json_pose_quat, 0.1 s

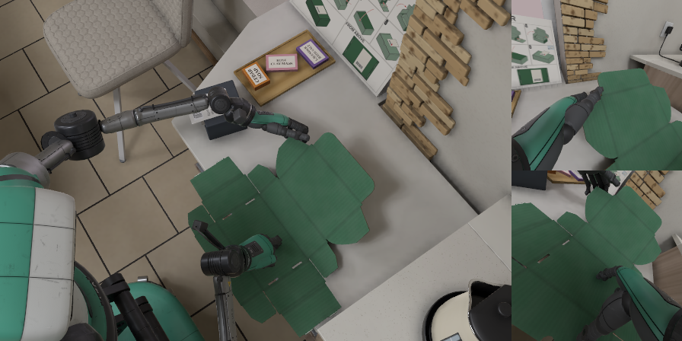R 446 -40 741, -10 0 -100, 99 7 -10, 96, tips 15 -12 123, 24 105 124, 7 111 123, -10 41 66, -21 39 60. L 662 117 800, -7 -68 -73, -99 16 -5, 0, tips 65 -96 80, 23 -81 105, 5 -84 111, -13 -78 106, -32 -68 91. Base. Camera 292 -386 2041, 20 37 -90, 82 -56 -5
{"right": {"position": [0.446, -0.040, 0.741], "rotation": [0.036, -0.681, -0.731, 0.033], "gripper": 0.096, "thumb": [0.015, -0.012, 0.123], "index": [0.024, 0.105, 0.124], "middle": [0.007, 0.111, 0.123], "ring": [-0.010, 0.041, 0.066], "little": [-0.021, 0.039, 0.060]}, "left": {"position": [0.662, 0.117, 0.800], "rotation": [0.265, 0.597, -0.714, 0.254], "gripper": 0.000, "thumb": [0.065, -0.096, 0.080], "index": [0.023, -0.081, 0.105], "middle": [0.005, -0.084, 0.111], "ring": [-0.013, -0.078, 0.106], "little": [-0.032, -0.068, 0.091]}, "base": [0.000, 0.000, 0.000]}

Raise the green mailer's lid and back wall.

{"right": {"position": [0.443, -0.042, 0.730], "rotation": [0.051, -0.681, -0.729, 0.044], "thumb": [0.015, -0.013, 0.123], "index": [0.024, 0.106, 0.124], "middle": [0.006, 0.103, 0.127], "little": [-0.020, 0.038, 0.061]}, "left": {"position": [0.635, 0.119, 0.831], "rotation": [0.279, 0.571, -0.726, 0.264], "thumb": [0.065, -0.096, 0.079], "index": [0.024, -0.080, 0.105], "ring": [-0.014, -0.079, 0.106]}}
